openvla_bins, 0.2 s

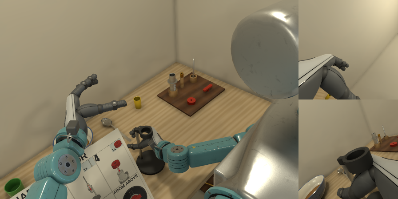R -63 149 989, -87 22 45, 21 -65 73, 40, tips 15 19 124, 24 74 126, 7 74 125. L -105 -20 656, 73 -46 50, 68 51 -52, 96, tips 15 12 123, 24 -105 124, 6 -106 125. Base. Camera 857, -10 -76 -65

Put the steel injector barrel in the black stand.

128 128 128 128 128 128 106 128 128 128 128 128 128 128 128 128 128 128 128 128 128 128 255 128 128 128 128 128 128 128 128 128 128 128 128
